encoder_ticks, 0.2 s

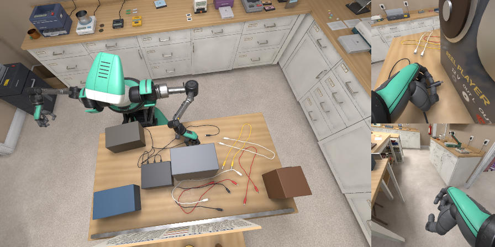R joints 145 140 -64 131 107 -99 38, 253 -459 139, 29 39 -87, 82 -57 1, 17, tips 17 25 106, 17 69 107, 6 44 74, -10 40 66, -22 39 60. L joints 129 96 -100 127 48 -96 127, 503 471 29, 50 0 -86, 1 -100 1, 0, tips 18 -35 105, 19 -57 107, 7 -43 66, -10 -41 58, -21 -40 53. Torso joints 104. Base. Camera 835 443 1110, -43 0 -90, 11 99 -5
3700,3641,1319,3544,3265,923,2482,17,17,25,106,17,69,107,6,44,74,-10,40,66,-22,39,60,3514,3136,914,3498,2598,959,3494,0,18,-35,105,19,-57,107,7,-43,66,-10,-41,58,-21,-40,53,104,0,0,2048

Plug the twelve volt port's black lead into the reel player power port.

3700,3641,1319,3544,3265,923,2482,17,17,25,106,17,69,107,6,44,74,-10,40,66,-22,39,60,3513,3136,914,3498,2596,961,3496,0,19,-43,101,21,-48,101,7,-44,63,-11,-42,57,-21,-41,51,104,0,0,2048
